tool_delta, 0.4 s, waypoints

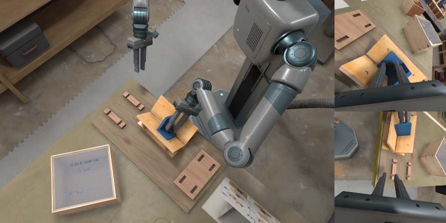R -123 1069 753, -7 87 -49, -64 -41 -64, 29. L 40 1154 459, -50 71 -49, -82 -57 2, 34. Base. Camera 1254, 1 90 43, 100 -2 0

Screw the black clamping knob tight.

R500500500 L500500500500500506466 B500500500
